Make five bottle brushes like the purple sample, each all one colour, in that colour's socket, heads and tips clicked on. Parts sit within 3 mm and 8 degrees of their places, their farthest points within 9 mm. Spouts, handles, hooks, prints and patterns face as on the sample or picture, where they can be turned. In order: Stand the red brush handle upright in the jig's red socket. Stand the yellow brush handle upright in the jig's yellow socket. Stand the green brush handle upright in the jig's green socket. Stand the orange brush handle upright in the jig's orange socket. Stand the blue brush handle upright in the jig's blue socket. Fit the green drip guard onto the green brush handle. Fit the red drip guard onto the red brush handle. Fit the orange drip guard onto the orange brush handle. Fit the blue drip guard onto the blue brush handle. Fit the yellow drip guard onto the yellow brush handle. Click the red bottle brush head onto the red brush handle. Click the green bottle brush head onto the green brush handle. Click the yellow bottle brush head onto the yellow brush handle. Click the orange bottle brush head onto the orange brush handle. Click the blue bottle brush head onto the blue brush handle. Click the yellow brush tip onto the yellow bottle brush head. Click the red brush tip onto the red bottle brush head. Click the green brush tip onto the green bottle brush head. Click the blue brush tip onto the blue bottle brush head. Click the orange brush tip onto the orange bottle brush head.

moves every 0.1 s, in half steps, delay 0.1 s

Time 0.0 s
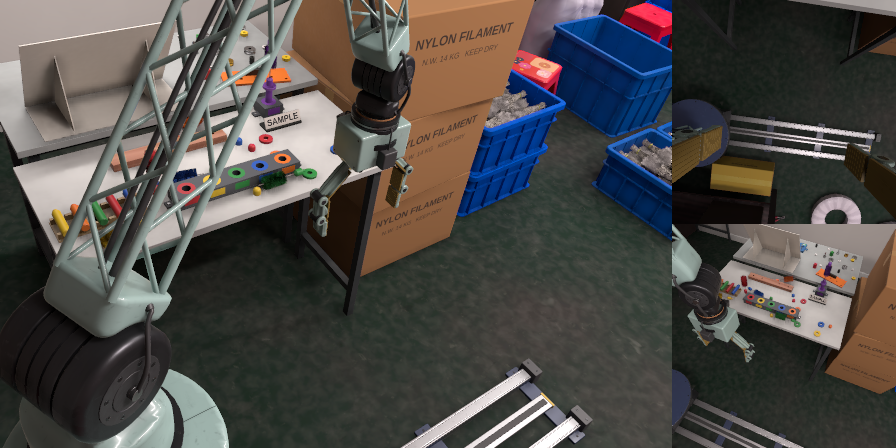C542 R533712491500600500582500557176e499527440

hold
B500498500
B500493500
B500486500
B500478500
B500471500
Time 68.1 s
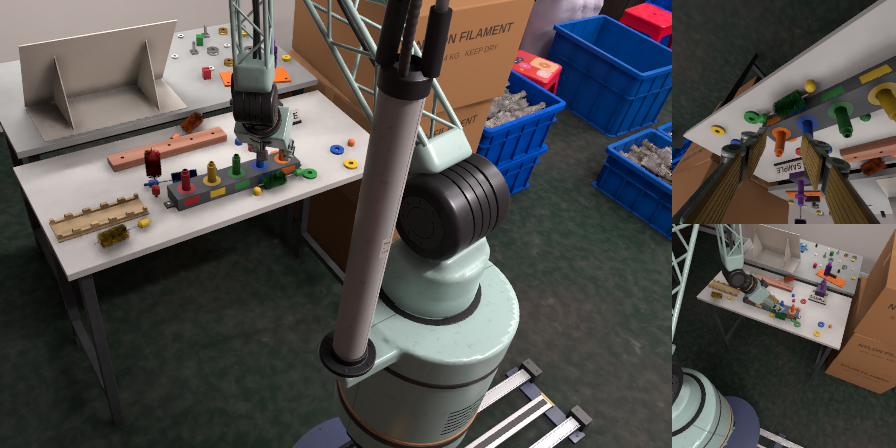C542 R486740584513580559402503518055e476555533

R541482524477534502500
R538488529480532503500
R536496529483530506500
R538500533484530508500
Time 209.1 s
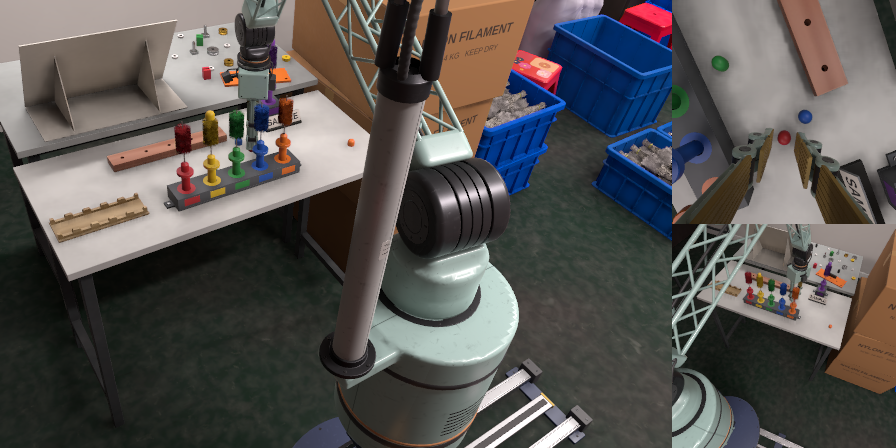C542 R467766631500600499492501600036e496587569

R500506500
hold
hold
hold
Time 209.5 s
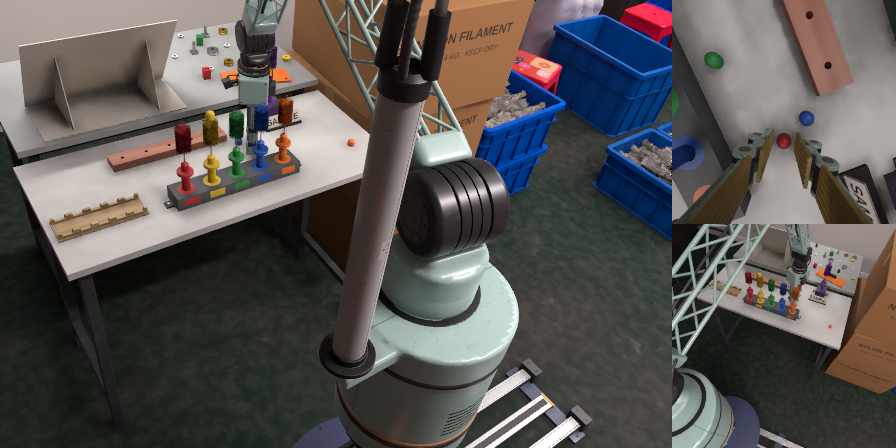C542 R466769631500600499492501600036e496589570

R500500500500500500464
hold
hold
hold
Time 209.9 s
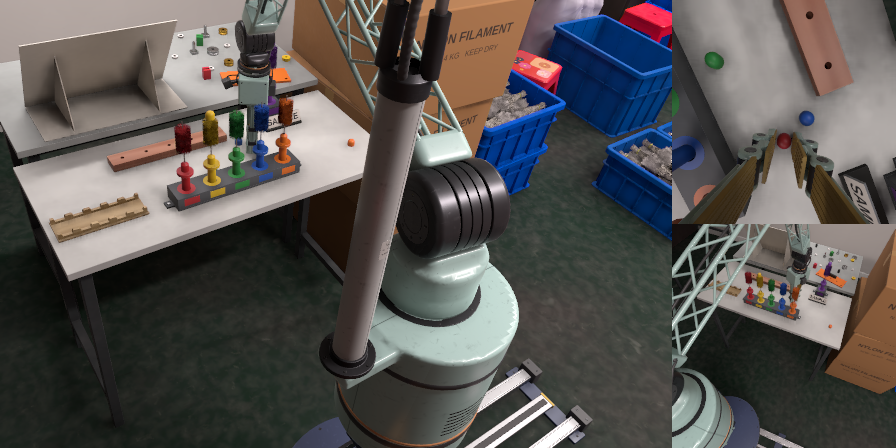C542 R466769631500600500492500600022e496589570

hold
hold
hold
hold
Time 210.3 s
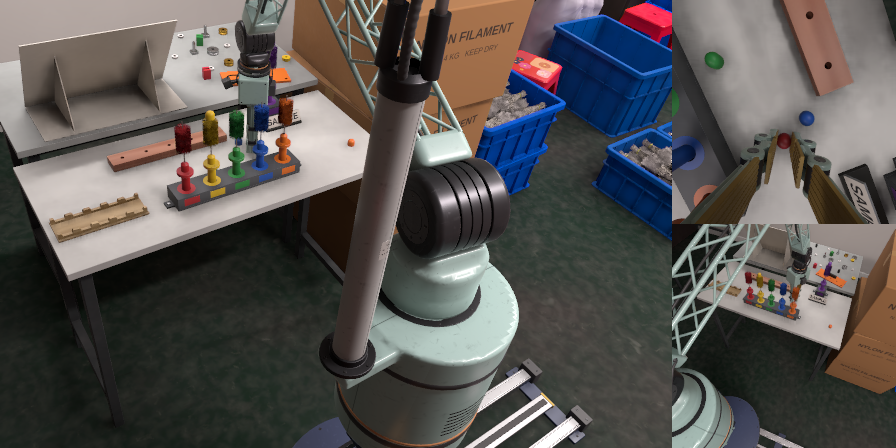C542 R466769631500600500492500600020e496589570

R500482500
R499462498
R492434490
R484420480500504500500
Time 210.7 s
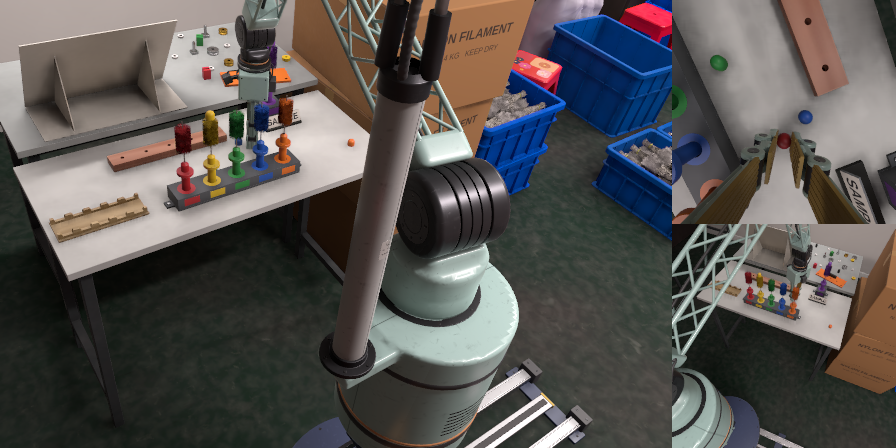C542 R466764631500600500493500600020e497586568

R472410463500508500500
R463408452500512500500
R456410444500514500500
R452412439498514501500
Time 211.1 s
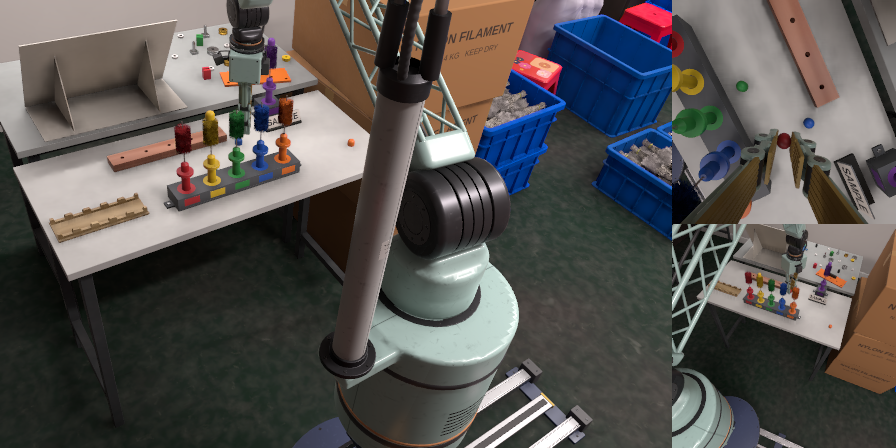C542 R460746623499600502499498600020e496570559

R451414437498514501500
R450414439496514501500
R450414439496514501500
R454412438496514499500
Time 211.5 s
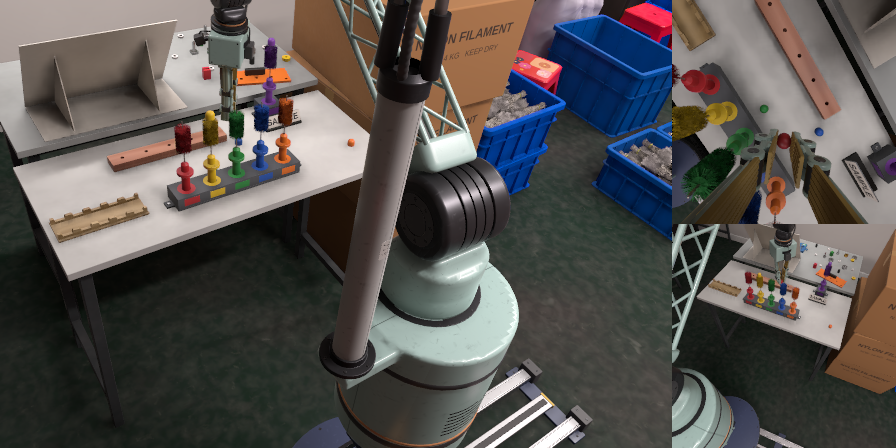C542 R450728610498600503509497600020e493555545

R455412440496514499500
R457410439496516499500
R457416435496516499500
R459420428496514499500
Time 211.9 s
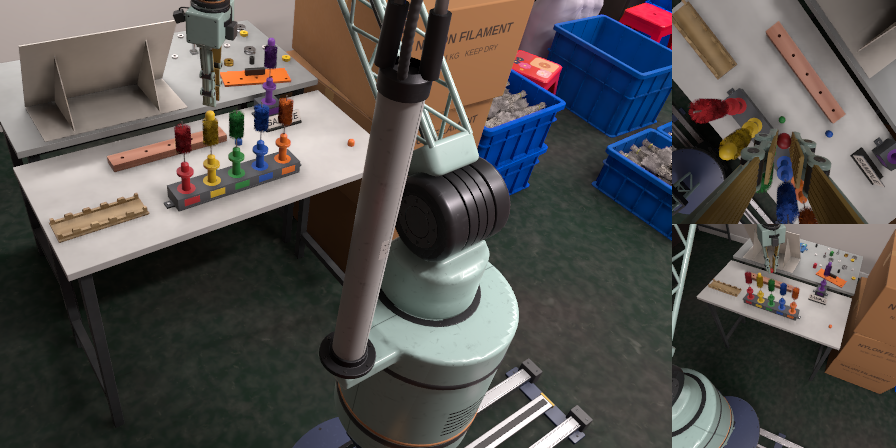C542 R441710598499600503520498598020e491542531

R459434417496514499500
R459454406496514499500
R466480406495514498500
R470500417495512498500
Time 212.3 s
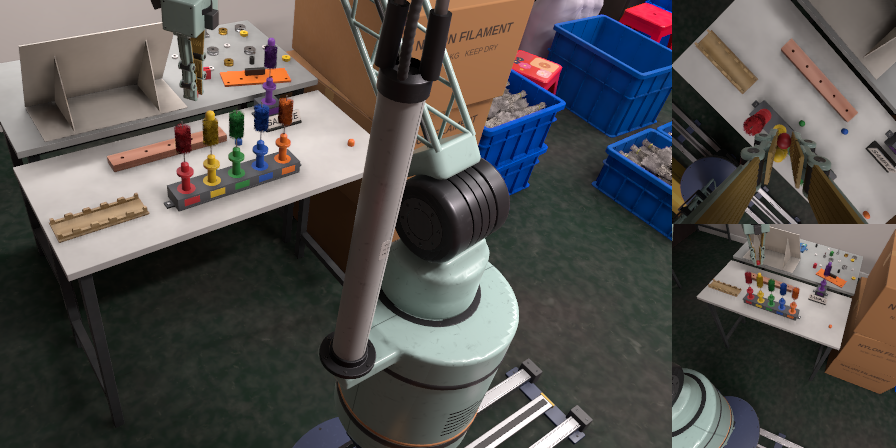C542 R433698580499600502530498595020e491532516

R479518437496508499500
R487526458496504499500
R494524479496502501500
R497518492
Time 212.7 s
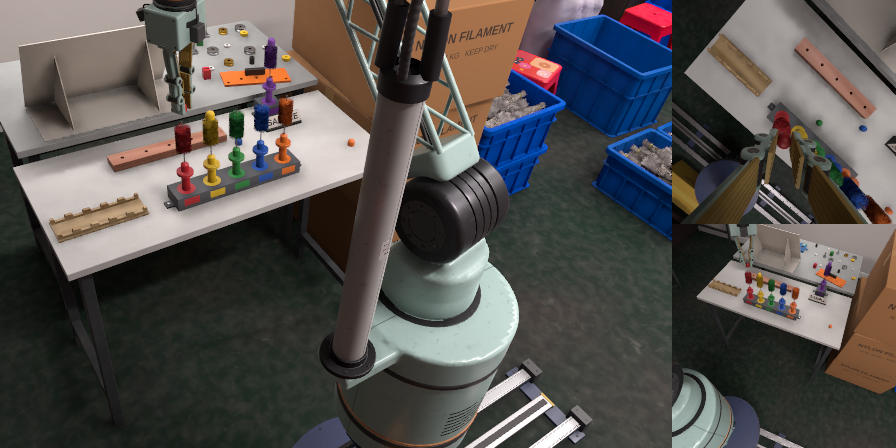C542 R430700569500600501535499594020e486530510

hold
hold
hold
R500512500
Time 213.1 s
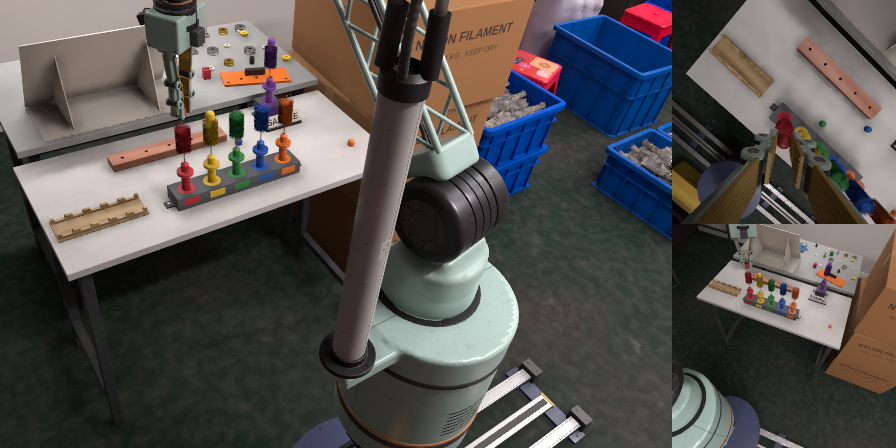C542 R429703568500600500535500594020e486531511

R498522501
R498530501
R500526500
R500520500
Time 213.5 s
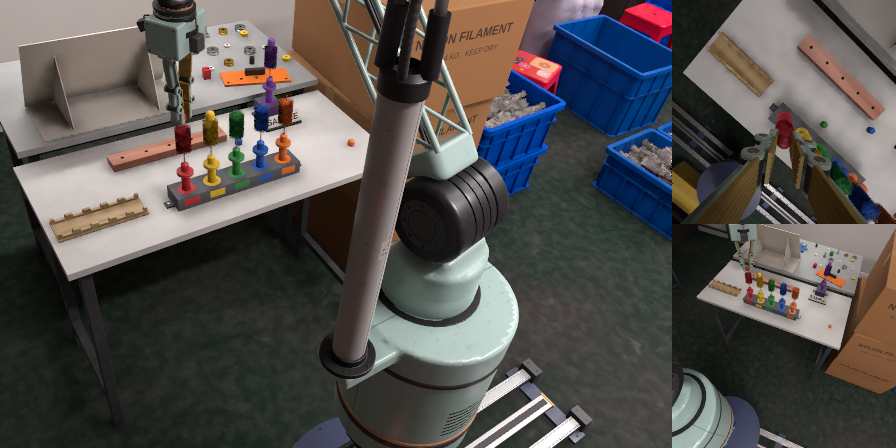C542 R429707568500600500535500594020e484533513

R500514500
hold
hold
R502510499
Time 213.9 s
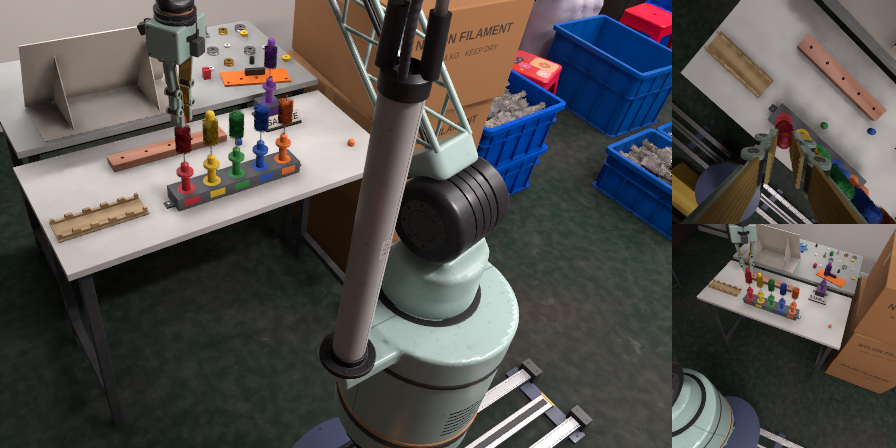C542 R429709568500600500535500594020e483534513

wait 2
R500516500
R500524500
R500530500
R501534497
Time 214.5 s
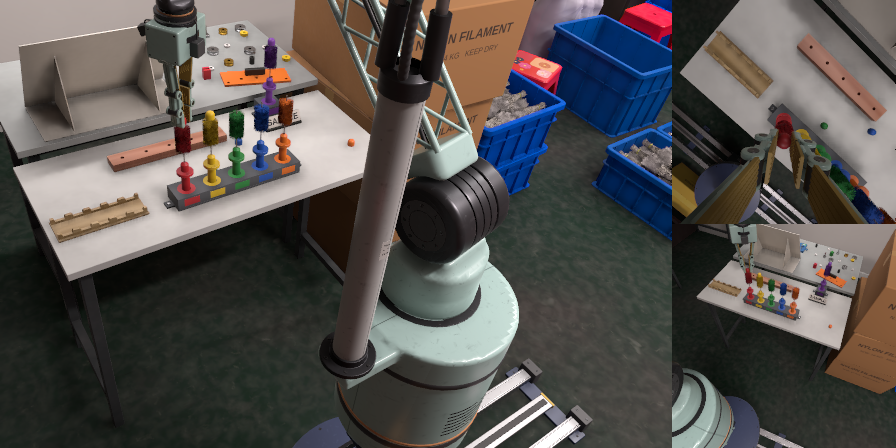C542 R429709568499600500535500594020e483535514

R501540497
R503546497
R503540497
R504542499
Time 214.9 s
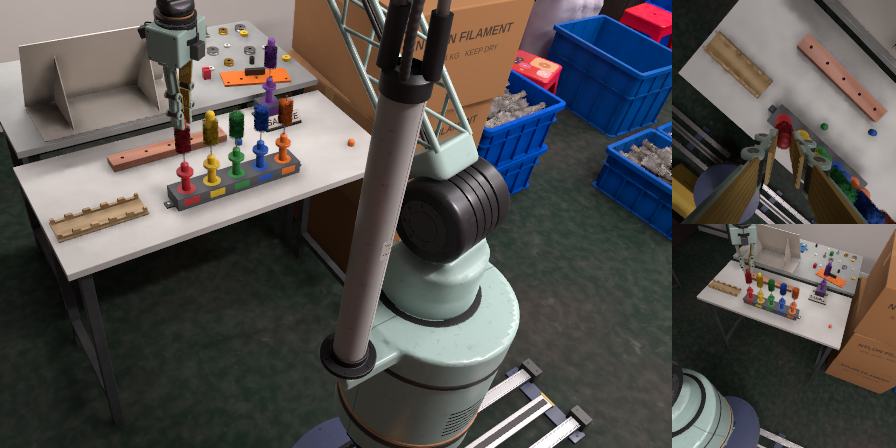C542 R429711568499600501535500594020e482536514

hold
hold
hold
R503522497
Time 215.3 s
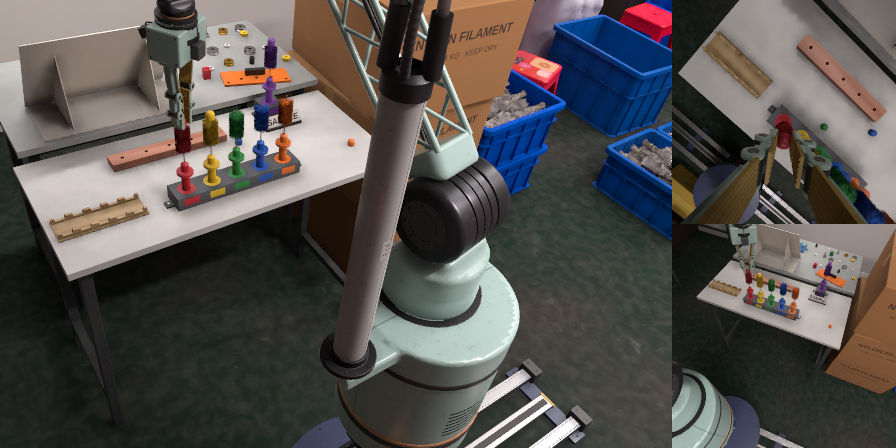C542 R429711568499600501535500594020e483536514

R503502497
R501496497
R500492500
R500492500
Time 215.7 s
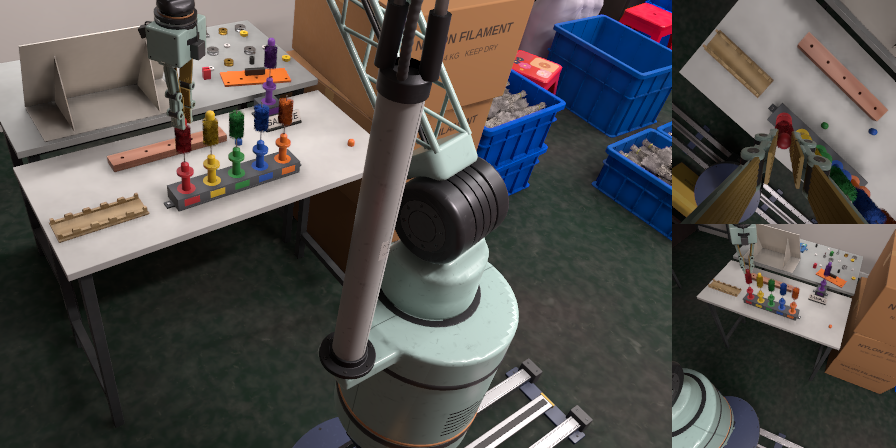C542 R429710568500600500535500594020e483535514

hold
hold
hold
R500504500
R500510500
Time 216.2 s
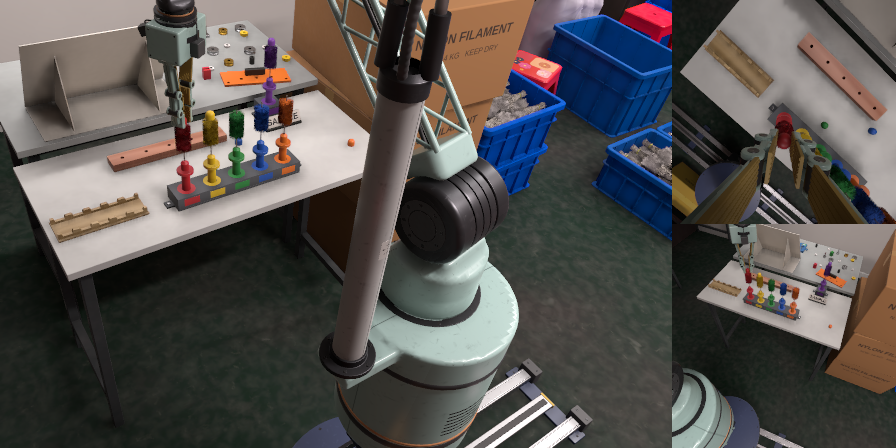C542 R429709568500600500535500594020e483535514

hold
R500504500
hold
hold
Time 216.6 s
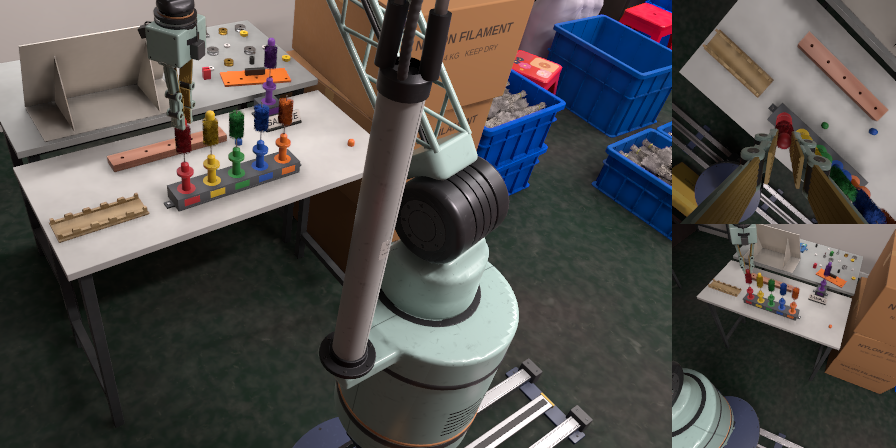C542 R429710568500600500535500594020e483535514

R500502500500500500515
hold
hold
hold
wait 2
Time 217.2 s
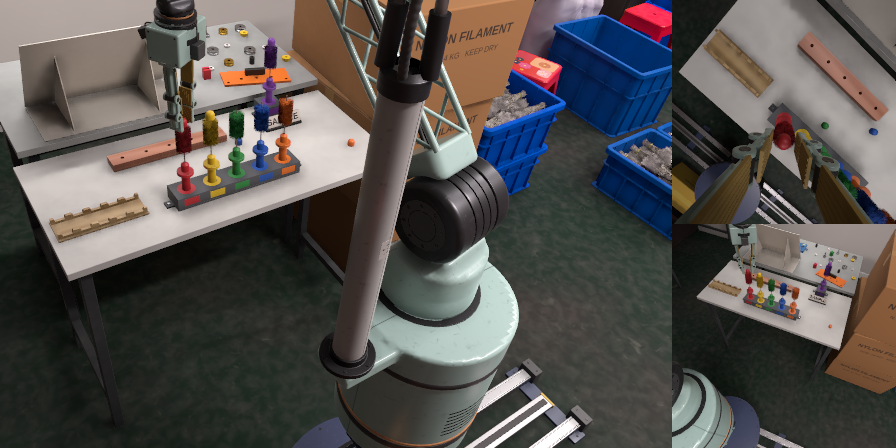C542 R429711568500600500535500594036e483535514

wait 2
R500480500
R500462506
R505450532496506501500
R509460560492512503500
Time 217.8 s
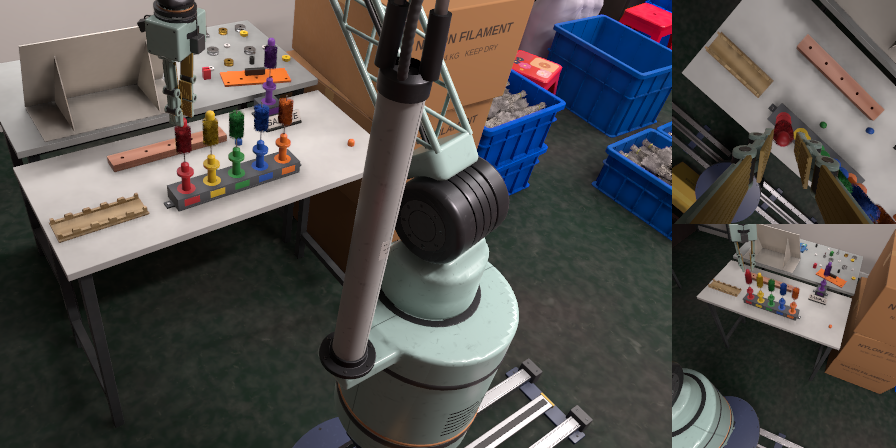C542 R429705569500600500535500594036e484534513

R513494589490516502500
R517532594490518502500
R516574586489520500500
R518596566491520499500
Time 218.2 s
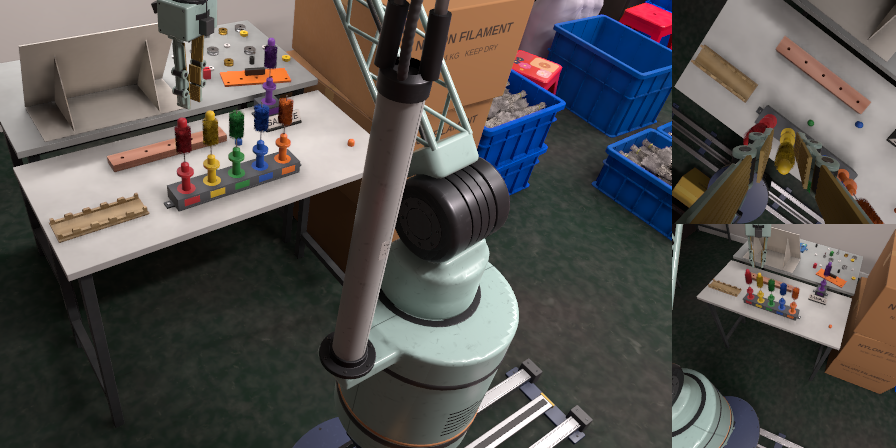C542 R432706586498600493546507589036e488538523

R518608549496518495500
R521614541499516492500
R525614533500514487500
R527612528502514487500
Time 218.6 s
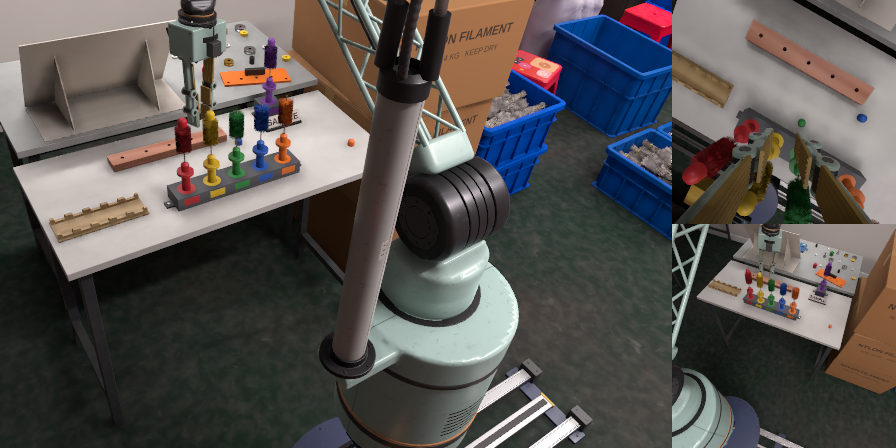C542 R436728596502599487557509582036e483556539

R523606522505512485500
R519592517505510485500
R512572509506506487500
R508554505505504492500
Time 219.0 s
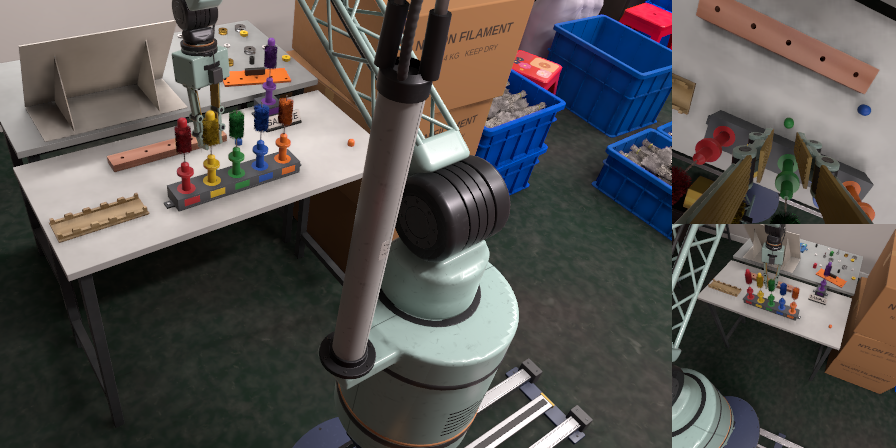C542 R441748600511599487564503577036e477573549

R504532501
R501520502
R500510500
hold
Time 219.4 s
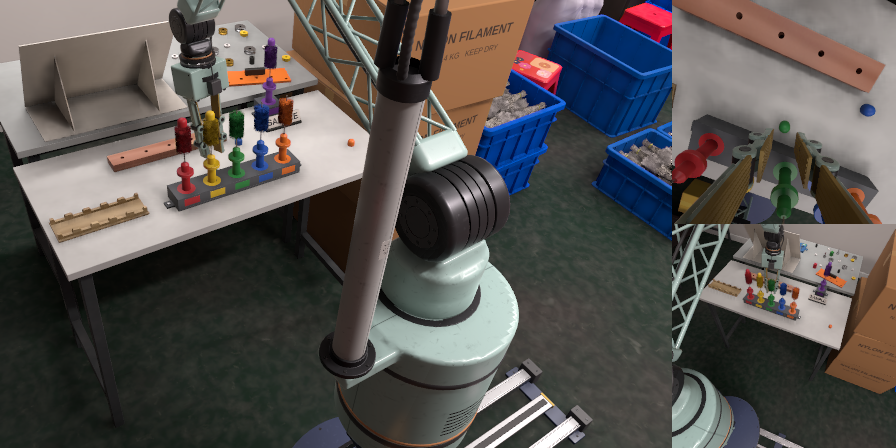C542 R441754600513598488565500576036e474579551

hold
hold
R500526500
R498552501
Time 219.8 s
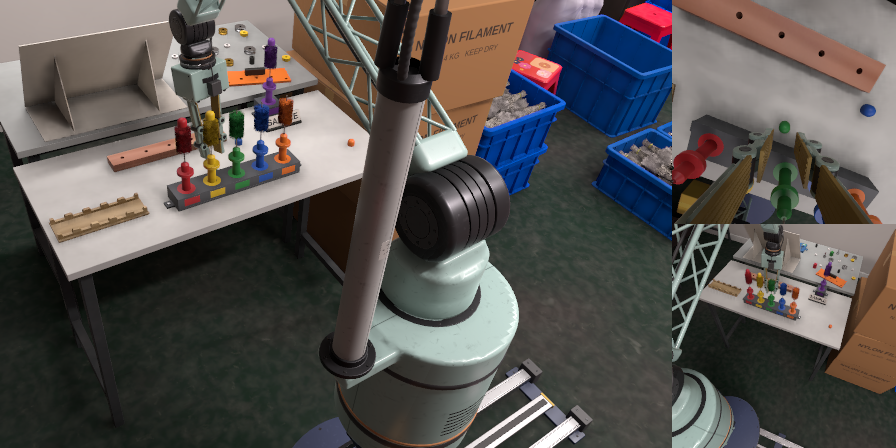C542 R441754600513599489565500576036e474579551

R498570501
R500562500
R500540500
R501522502
